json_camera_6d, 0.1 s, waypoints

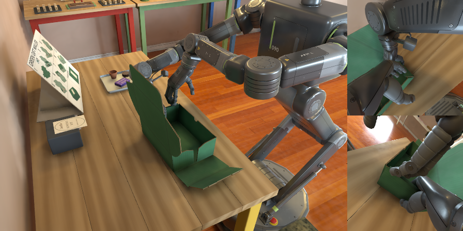R -60 35 1086, 1 81 58, 54 49 -68, 5, tips 15 36 124, 21 56 125, 4 57 124, -13 56 121, -28 56 109. L 36 -79 1072, 28 73 62, 92 -38 3, 72, tips 15 -5 125, 21 -88 125, 4 -97 128, -12 -89 122, -27 -90 109. Base. Camera 1463, -1 -81 -59
{"right": {"position": [-0.060, 0.035, 1.086], "rotation": [0.839, -0.323, 0.438, 0.544, 0.486, -0.684], "gripper": 0.005, "thumb": [0.015, 0.036, 0.124], "index": [0.021, 0.056, 0.125], "middle": [0.004, 0.057, 0.124], "ring": [-0.013, 0.056, 0.121], "little": [-0.028, 0.056, 0.109]}, "left": {"position": [0.036, -0.079, 1.072], "rotation": [-0.259, -0.563, 0.785, 0.925, -0.380, 0.033], "gripper": 0.072, "thumb": [0.015, -0.005, 0.125], "index": [0.021, -0.088, 0.125], "middle": [0.004, -0.097, 0.128], "ring": [-0.012, -0.089, 0.122], "little": [-0.027, -0.090, 0.109]}, "base": [0.000, 0.000, 0.000]}

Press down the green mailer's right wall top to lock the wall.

{"right": {"position": [-0.061, 0.036, 1.087], "rotation": [0.845, -0.319, 0.429, 0.535, 0.496, -0.684], "gripper": 0.000, "thumb": [0.015, 0.044, 0.122], "index": [0.021, 0.055, 0.124], "middle": [0.005, 0.054, 0.123], "ring": [-0.013, 0.054, 0.121], "little": [-0.028, 0.057, 0.109]}, "left": {"position": [0.050, -0.083, 1.040], "rotation": [-0.262, -0.565, 0.783, 0.922, -0.387, 0.029], "gripper": 0.076, "thumb": [0.016, -0.006, 0.125], "index": [0.021, -0.088, 0.125], "middle": [0.004, -0.100, 0.127], "ring": [-0.012, -0.088, 0.122], "little": [-0.028, -0.091, 0.109]}, "base": [0.000, 0.000, 0.000]}
